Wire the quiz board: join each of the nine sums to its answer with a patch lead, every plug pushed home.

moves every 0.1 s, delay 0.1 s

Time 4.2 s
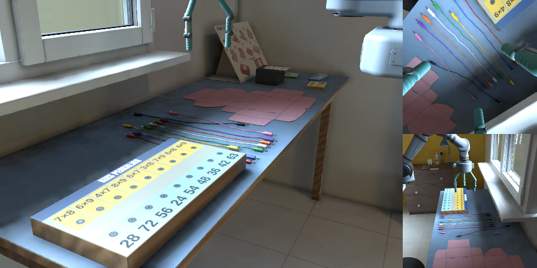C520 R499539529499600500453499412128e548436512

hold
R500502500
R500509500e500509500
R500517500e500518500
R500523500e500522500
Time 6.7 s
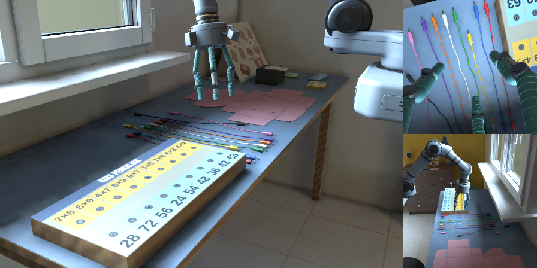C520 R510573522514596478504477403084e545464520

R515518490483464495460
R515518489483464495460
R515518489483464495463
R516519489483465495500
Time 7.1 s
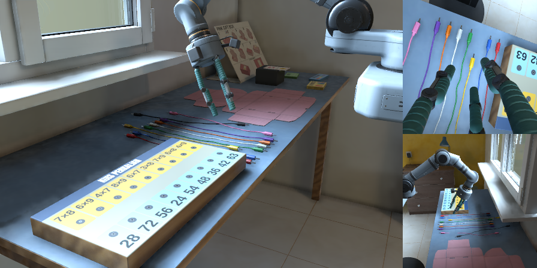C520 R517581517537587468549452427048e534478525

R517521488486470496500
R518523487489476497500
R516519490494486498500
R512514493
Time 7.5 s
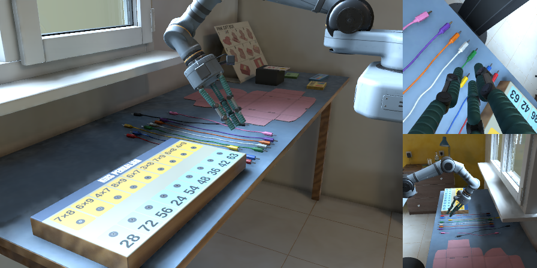C520 R525590512556578471569437463025e526491522

R506508497
hold
hold
hold
R507509497
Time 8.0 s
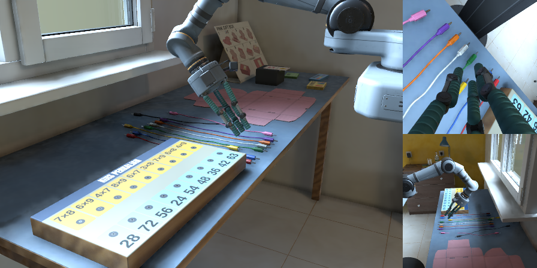C520 R527593511556578472569437464025e525493521

R514517494500501500500
R516519494
R513517495499501501500
R508510496
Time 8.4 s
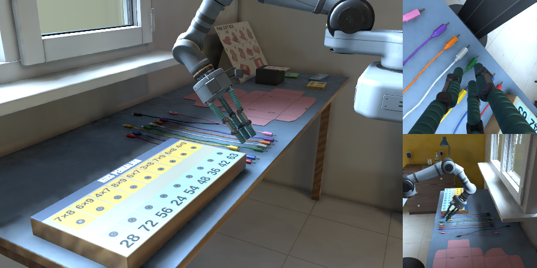C520 R532599509556577471568437464025e525494521

hold
R500500500
hold
hold
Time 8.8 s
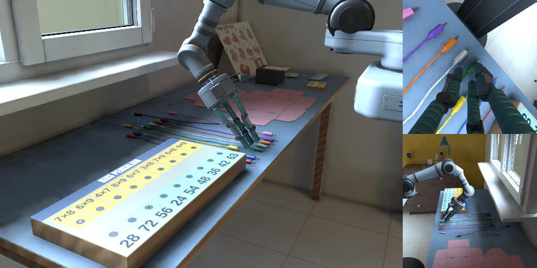C520 R534601508555578470569437464025e525495521

R502502500
R504503500501501500500
R504503499
R502504499
R502505498
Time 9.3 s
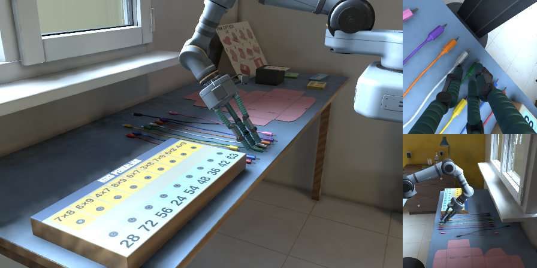C520 R535602508555578470569437463025e525495521

R501505498
R500500500
hold
hold
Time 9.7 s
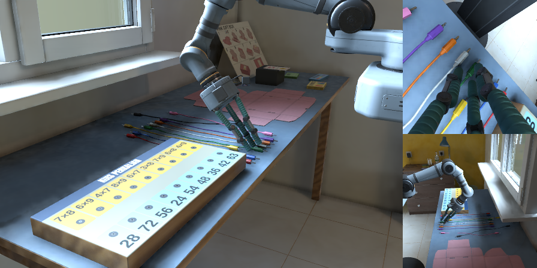C520 R535603507555578470569438463025e525495521

hold
hold
hold
hold
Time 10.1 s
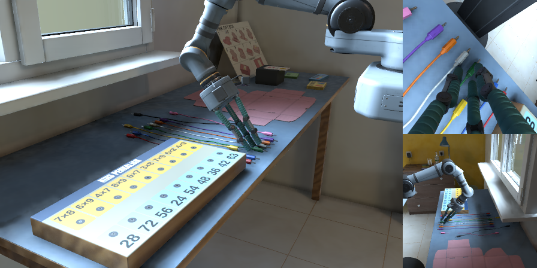C520 R535603507555578470569438463025e525495521

hold
hold
hold
hold
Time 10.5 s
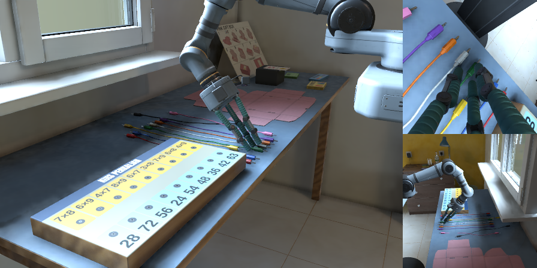C520 R535603508555578470569438463025e525495521

R502501499
R503501498
R503502498
R502504498500500499476
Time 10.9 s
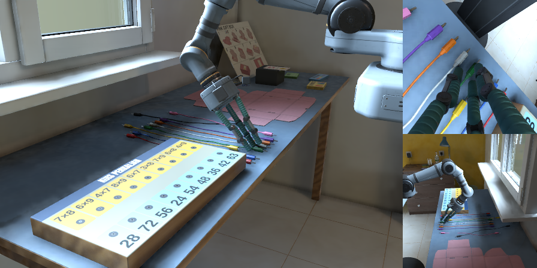C520 R536603507555578470569438463024e525495521

hold
R502504499
hold
hold
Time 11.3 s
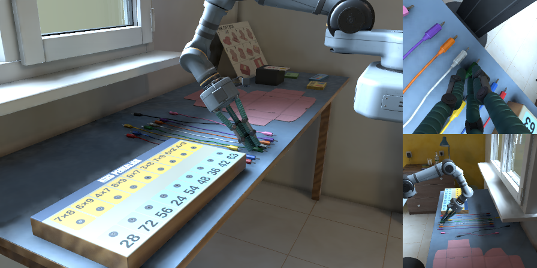C520 R536604507555578470568437463010e525496521

hold
hold
hold
hold
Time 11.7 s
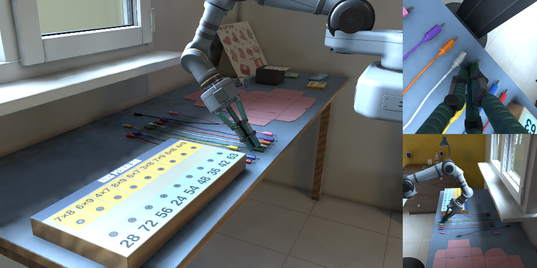C520 R536604507555578470568437463009e525496521

R500491501
R500478500
R498459499501503500500
R497445498503508498500
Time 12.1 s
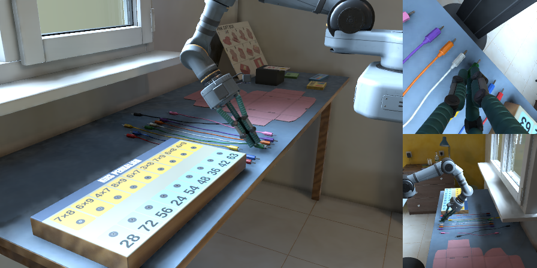C520 R536600507555578470568437462008e526492521

R493437496506515496500
R490435494508521494500
R487436492509527492500
R484438491511533490500
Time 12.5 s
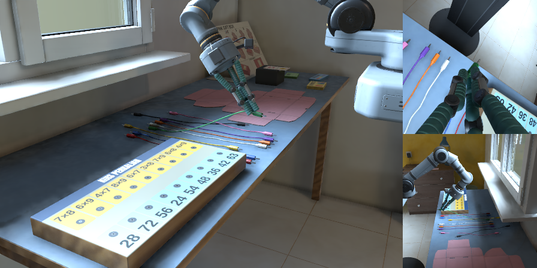C520 R533574505551579466557440444008e536473519

R485443491512537489500
R486449492512538489500
R486452492511539489500
R484455490510539488500
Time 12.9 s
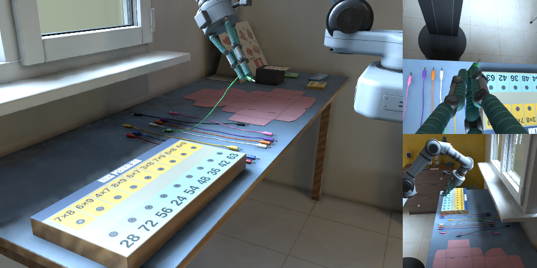C520 R527549502541580456510448415008e546462517

R480458487509539488500
R474463483508539487500
R469471479507539487500
R464480475506539487500
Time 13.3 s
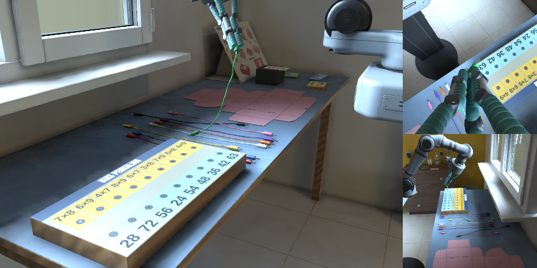C520 R518530497527581448452464420008e552457514

R461490473505539487500
R460498472503539488500
R458504471502540488500
R459508471501540487500
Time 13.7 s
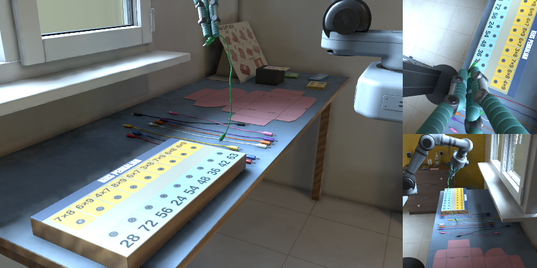C520 R502525485511581443410484459008e549456507

R459509471499539487500
R458509471497539487500
R458510471495539487500
R458510471494539486500
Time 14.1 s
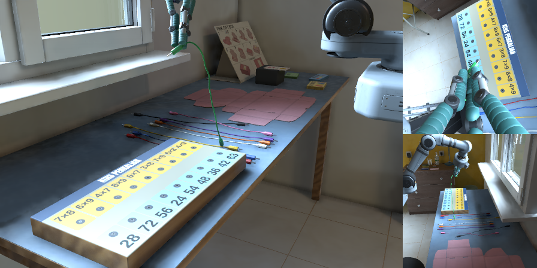C520 R485529472495580440401505516008e544458498

R458510471492539486500
R458510470490538486500
R460511468488537485500
R463513466487536485500
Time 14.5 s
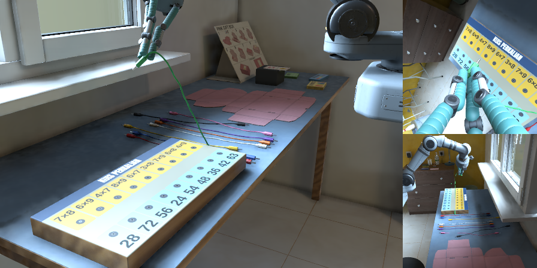C520 R467533459478576439429531564008e539462490

R471518462486536484500
R482523458484536484500
R499528454483534484500
R514532454482532483500
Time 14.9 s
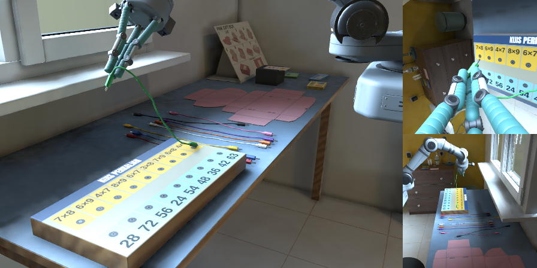C520 R455541443464570438480559578008e535465479

R526536457483528484500
R534540460485524486500
R533545465489519489500
R528550470492514491500
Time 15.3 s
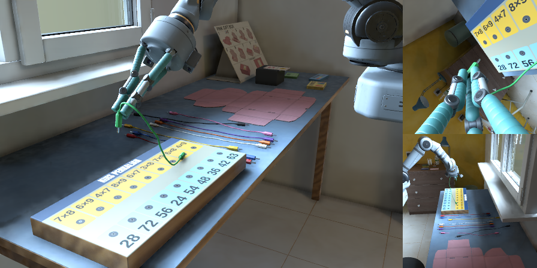C520 R466556424453564439527576559008e540465465

R520552478494508494500
R513550486497504498500e488536488
R507538494
R503523497
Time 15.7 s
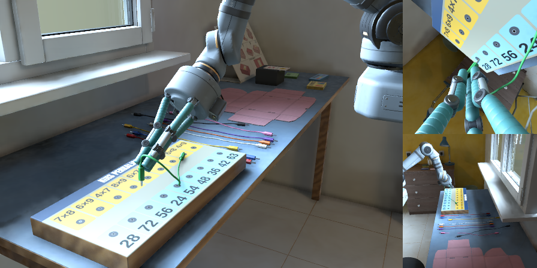C520 R476579414450563440542578547008e535478457

R500510500
R500503500
hold
hold
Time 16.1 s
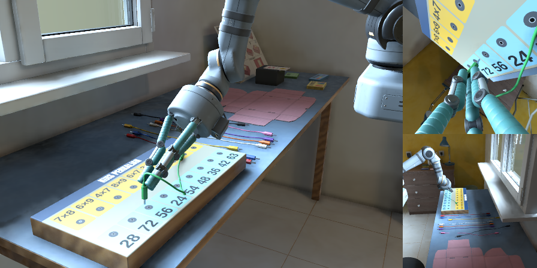C520 R477585414450563441542578547008e534483456

hold
R502501504500500499500
R504501507500500498500
R504500505
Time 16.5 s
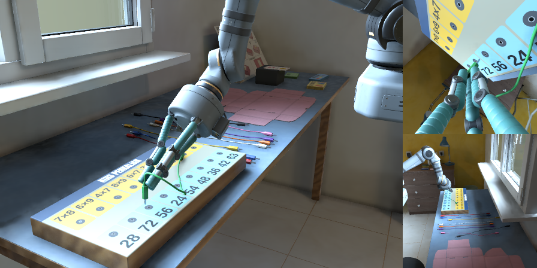C520 R477585414450563441542577547008e534483456

R502500501500500499500
hold
hold
R500502503
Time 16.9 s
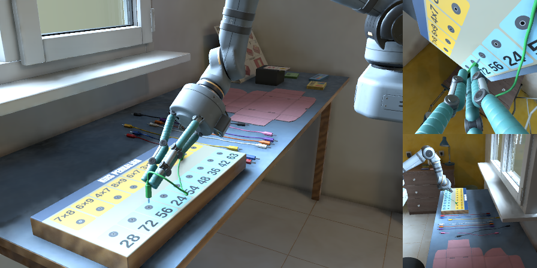C520 R478585415451564441544577547008e534482457

R500504504
R500505502
R499505499
R499503498
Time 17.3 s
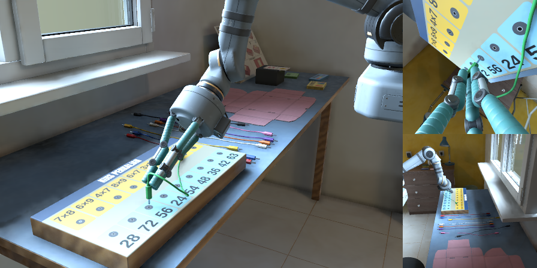C520 R478587416451564441544577547008e533483458

R499503498
R500504499
R501506500
hold
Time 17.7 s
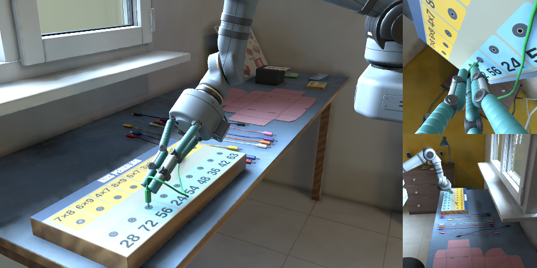C520 R478588416451564441544577547008e532485458

R500503500501500499500
R500503500
hold
hold
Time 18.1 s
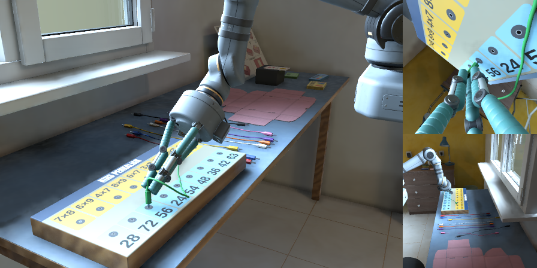C520 R478589416451564441543577547008e532485458

R501507500
R501510500
R501512500501500498500
R501514500
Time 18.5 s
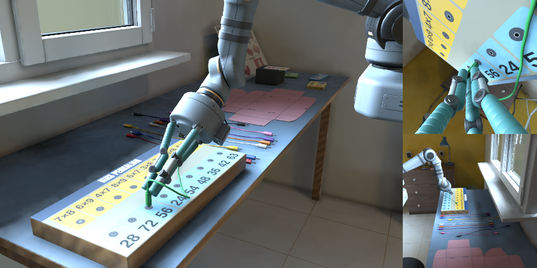C520 R478590416451564441543577547008e532486458

R501515500
R501515499503499497500
hold
R501512500
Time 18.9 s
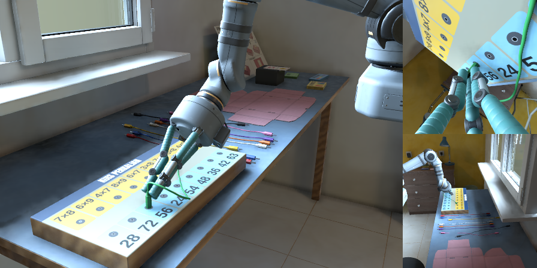C520 R478591416451563440543577547008e531488458

hold
hold
R501506500502500499500
R500501500501501499516
R500500501501501499500
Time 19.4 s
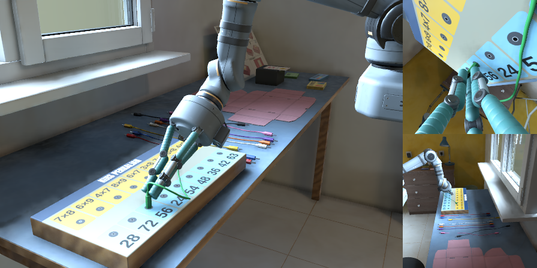C520 R478591416451564440543577547008e531488458

hold
hold
hold
hold
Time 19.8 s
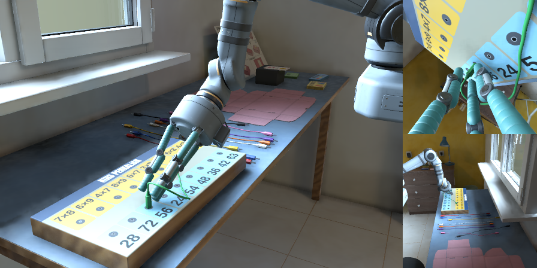C520 R478591416451564441544577547024e531487458

R501499501
R505494505
R509487511501499501500
R512479516506494504500
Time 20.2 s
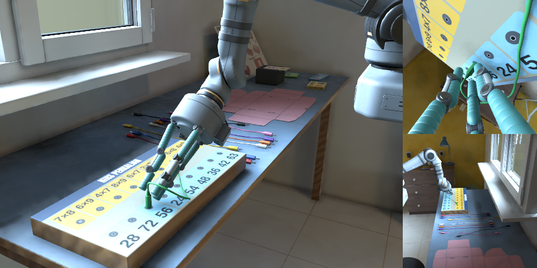C520 R479590417451565441544576547024e532486458

R513474518513488508500
R510478515520481511500
R506485510525476514500
R502491508526473515500
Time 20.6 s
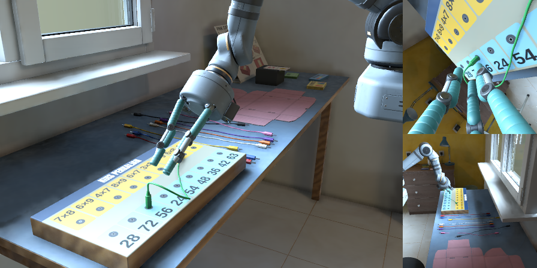C520 R484580424453569445526570567024e539474461

R502493507526473514500
R502494507526472513500
R503495506526471512500
R502497506525471511500
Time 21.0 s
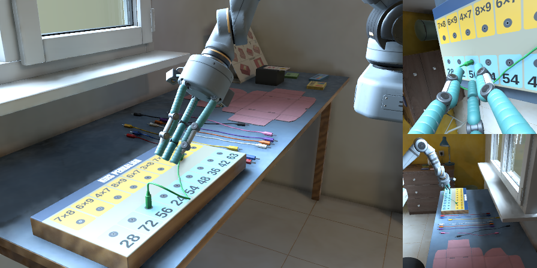C520 R485576427458579456479539590024e545467456

R502497507525470510500
R502498508525470508500
R503498507524470507500
R503499508523469506500
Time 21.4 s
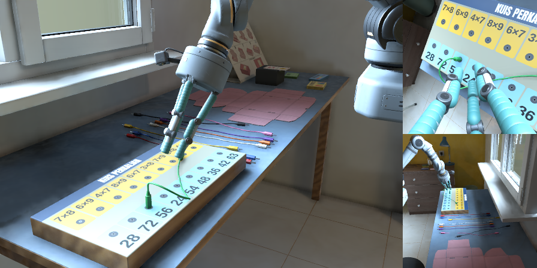C520 R485575430462587469436499577024e548463452

R503499508522469505500
R502500508521471504500
R502500508520472502500
R503500508519472501500
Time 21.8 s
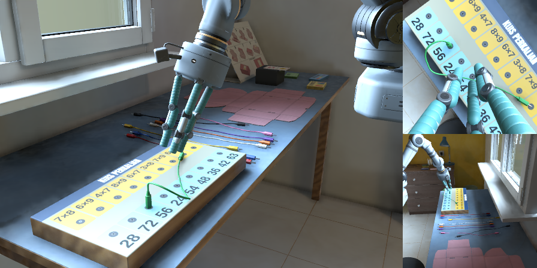C520 R486574434466592483410473535024e548460450

R503500509520470501500
R503501509521468500500
R501501509522467498500
R501501510522467497500
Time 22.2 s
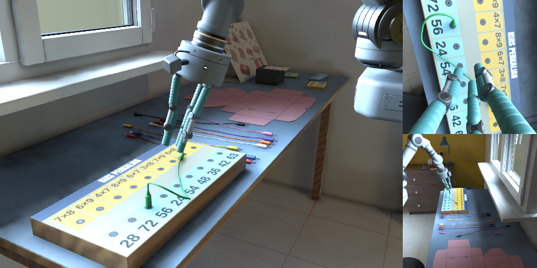C520 R487574436469595496407469483024e549460446

R502500509521466496500
R502500509521466494500
R501501509520466493500
R501501509520467492500
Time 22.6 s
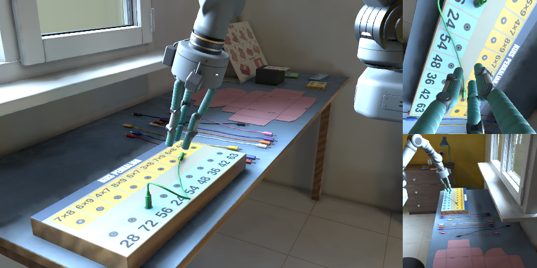C520 R488574440473596511428488432024e548462442

R502501508519467491500
R502501507519467489500
R502502508519467487500
R501502508518467486500
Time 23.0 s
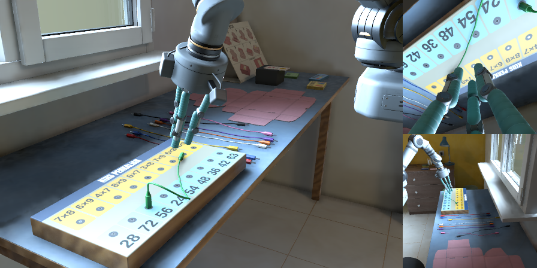C520 R489575444476594526472519406024e546464438

R501502508517468485500
R501502508517468484500
R502503508517468483500
R502504508517468482500
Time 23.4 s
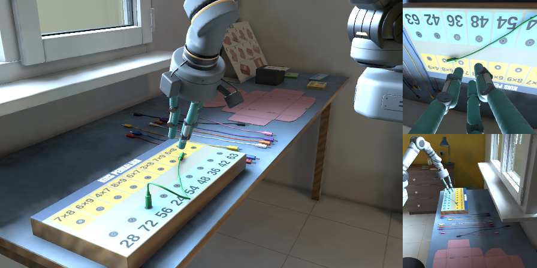C520 R489576447480589540526544414024e542468435

R501504508516469481500
R501505510516470479500
R501506512515471479500
R501509514513474480500
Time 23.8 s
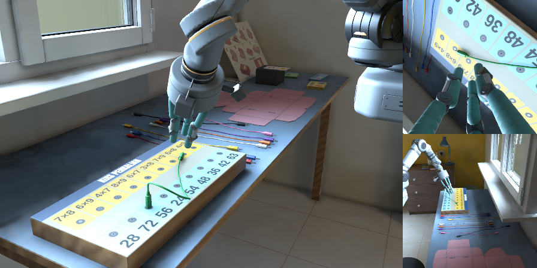C520 R490578451482583553573547450024e539473431

R501511515511478483500
R500513514507487490500
R499513511503495496500
R499508506
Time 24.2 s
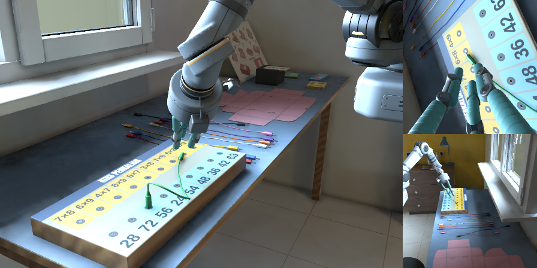C520 R490582457484578560593532484024e535479430

R500502502
hold
hold
R498509503
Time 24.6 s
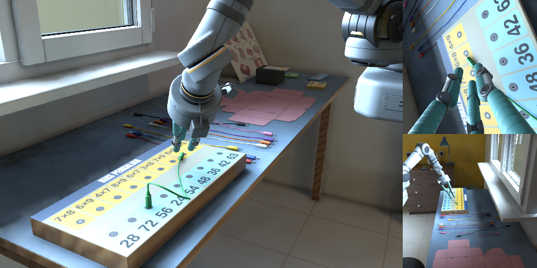C520 R490584459484578561594531485024e534480431

R496517506
R496519509500501500500
R497516509
R498510507
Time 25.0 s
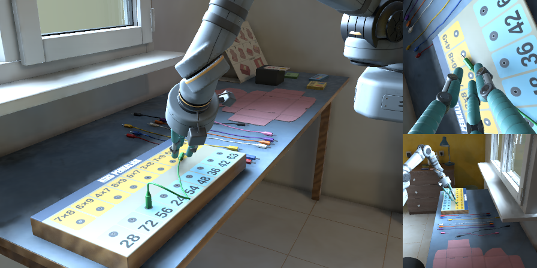C520 R489590461484578561594531484024e531484431

R499506505
R499505503
R499504502
R499502501
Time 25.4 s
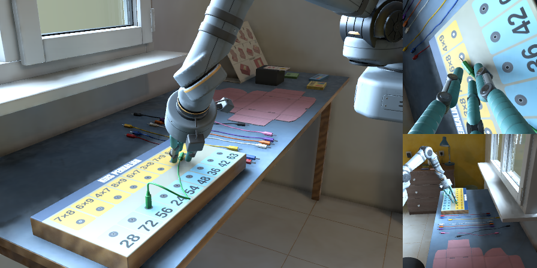C520 R488594464484578561594531484024e529486432

hold
hold
R499503502
R499503502500500500490
R498504502500500500490
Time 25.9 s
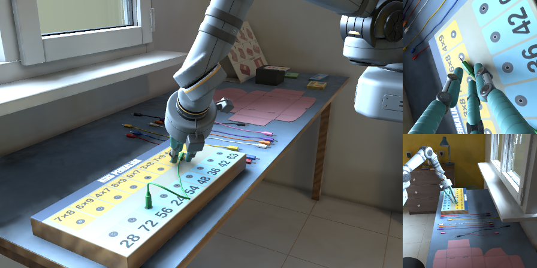C520 R488594464484578561594531484024e529487433

R498504502500500501490
R498503502500500501491
R499502501500499500487
hold
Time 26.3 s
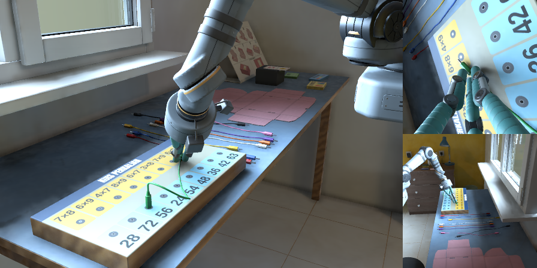C520 R488594464484578561594531484010e528487433

hold
hold
hold
R498492498
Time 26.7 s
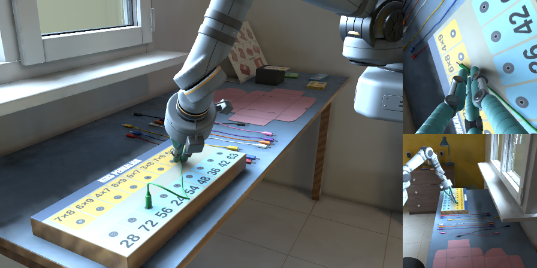C520 R488595464484578561594531485008e528487433

R496482494499501500500
R490470483492502500500
R483465473483503500500
R479471468473504499500
